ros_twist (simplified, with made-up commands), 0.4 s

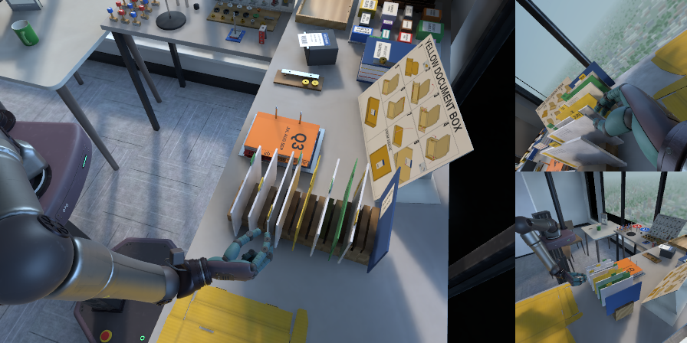R 570 -42 159, 51 85 -14, 86 -51 2, 10, tips 15 35 124, 24 59 125, 6 59 125, -10 40 66, -21 39 59. Base. Camera 589 -329 882, -4 54 -84, 100 5 -2

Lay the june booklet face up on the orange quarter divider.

twist: {linear: {x: 0.000, y: 0.003, z: -0.002}, angular: {x: 0.00, y: 0.00, z: 0.00}}
gripper: {position: 0.010}
thumb: {thumb_x: 0.000, thumb_y: 0.000, thumb_z: 0.000}
index: {index_x: 0.000, index_y: 0.000, index_z: 0.000}
middle: {middle_x: 0.000, middle_y: 0.000, middle_z: 0.000}
ring: {ring_x: 0.000, ring_y: 0.000, ring_z: 0.000}
little: {little_x: 0.000, little_y: 0.000, little_z: 0.000}
cmd_vel: {linear: {x: 0.000, y: 0.000}, angular: {z: 0.000}}
